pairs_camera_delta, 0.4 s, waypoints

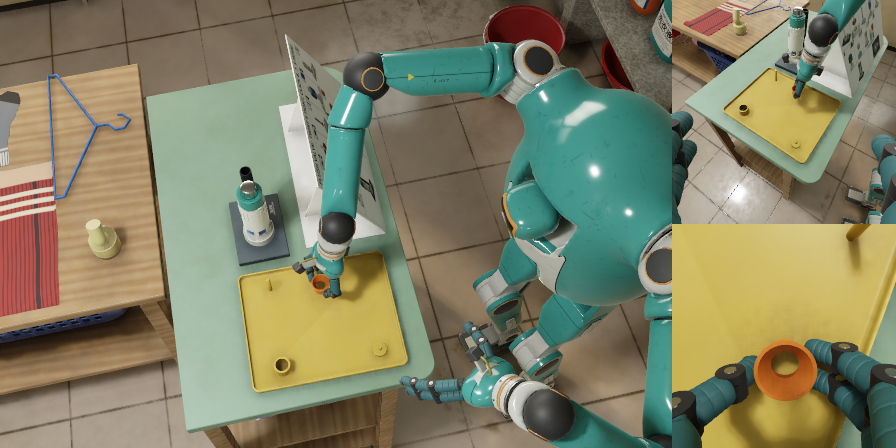R -32 133 1767, -15 55 82, -49 -76 42, 29, tips 0 -24 145, 12 23 147, -12 22 147. L 176 223 1323, -55 -22 80, 73 -60 34, 126, tips 0 75 145, 12 -74 147, -12 -74 147. Base. Camera 1660, -3 -48 -88

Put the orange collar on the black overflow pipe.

R: position x=-24 y=-62 z=-57 rotation rx=+0.4 ry=-2.4 rz=-5.5 grip=-18 thumb thumb_x=+0 thumb_y=+12 thumb_z=-3 index index_x=+0 index_y=-9 index_z=-2 middle middle_x=+0 middle_y=-7 middle_z=-3 | L: position x=+0 y=+0 z=+0
